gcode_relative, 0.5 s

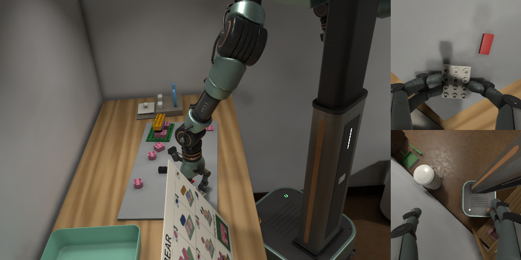R 44 -256 204, -34 -6 -94, -7 100 -3, 126, tips 0 -75 146, 12 74 147, -12 74 147. L 49 557 23, 0 2 -100, 8 -100 -2, 40, tips 0 29 130, 12 -29 131, -12 -29 131. Base. Camera -647 1112 839, 65 -54 -54, -67 -74 -7

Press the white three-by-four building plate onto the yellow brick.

T2 G91 G1 X77.0 Y-33.6 Z50.1 A0.1 B-0.1 C-10.8 S25.8
T2 M100 (thumb) 0.0 -1.5 -1.8
T2 M100 (index) 0.0 1.2 -1.2
T2 M100 (middle) 0.0 2.7 -1.6
